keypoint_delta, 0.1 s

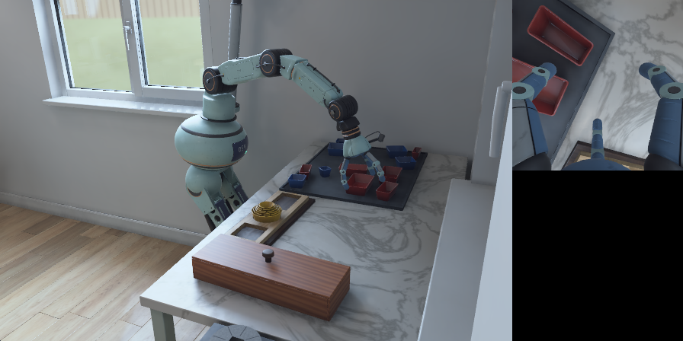R 351 602 1441, 31 93 -20, -47 -3 -88, 127, tips 0 -72 147, 62 36 147, -62 36 147. Base. Camera 700, -1 36 93, 100 4 0

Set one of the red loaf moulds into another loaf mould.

R545503521489507507536480480t500500500i501500501m500500500 B500500500
